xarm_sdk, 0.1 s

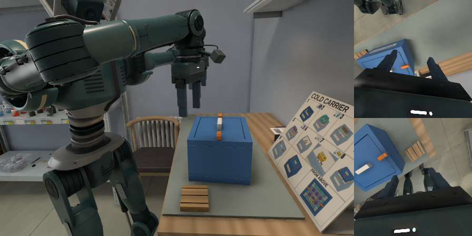R 423 -2 291, 0 -1 -100, 5 -100 1, 80. L 288 346 292, 1 0 -100, 22 98 0, 79. Base. Camera 676 -506 445, -48 82 -31, 87 49 -5
right.set_servo_cartesian([423.4, -2.3, 291.4, 179.4, -0.1, 2.8])
right.set_gripper_position(621)
left.set_servo_cartesian([288.4, 345.7, 291.9, 179.9, 0.3, 167.5])
left.set_gripper_position(614)
base.move(0.0, 0.0, 0.0)

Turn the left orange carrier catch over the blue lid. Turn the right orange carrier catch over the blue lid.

finish()
